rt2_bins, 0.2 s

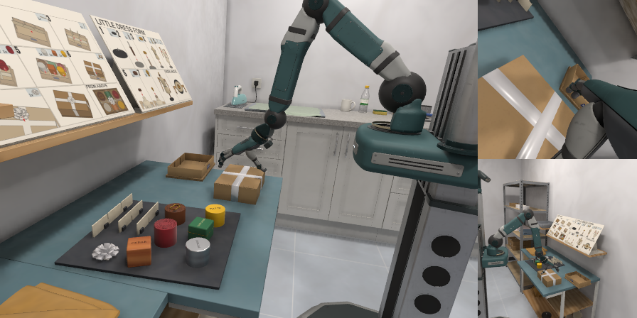R 524 -31 74, -1 -17 -99, 99 14 -3, 96, tips 15 -36 107, 21 130 107, 4 130 108. Base. Camera 164 936 439, 35 -89 -30, -92 -38 6

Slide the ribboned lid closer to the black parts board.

0 127 128 128 129 127 128 0 128 128 128 128 128 128 128 128 128 128 128 128
